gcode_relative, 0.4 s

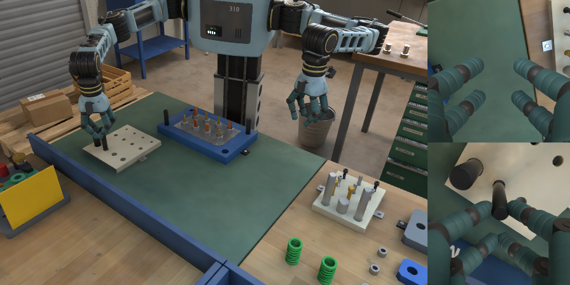R 621 -230 978, 0 0 -100, -34 94 0, 10, tips 18 -12 130, 19 15 131, -19 5 131, -19 -6 131. L 459 358 1067, 0 0 -100, 55 83 0, 27, tips 18 21 131, 19 -22 131, -19 -21 131, -19 21 131. Base. Camera 1346 405 1570, -77 -28 -57, -35 94 1

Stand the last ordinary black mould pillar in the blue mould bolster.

T1 G91 G1 X-38.2 Y19.4 Z10.7 A0.0 B-0.1 C-4.8 S0.0
T2 G91 G1 X0.0 Y0.0 Z0.0 A0.0 B0.0 C0.0 S27.2
